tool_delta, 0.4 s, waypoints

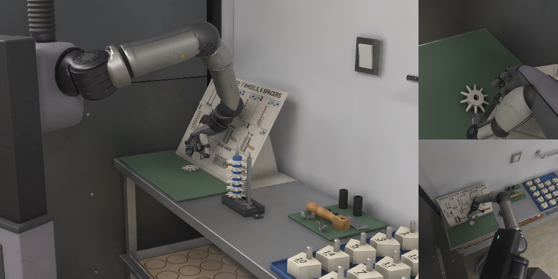R -43 544 1828, -21 96 -19, -62 2 78, 31, tips 13 9 91, 13 69 91, 6 36 62, -8 34 55. Base. Camera 593, 0 26 97, 100 0 0

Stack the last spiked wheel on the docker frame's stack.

R490517523499499503501t500500500i500500500m500500500r500500500 B500500500
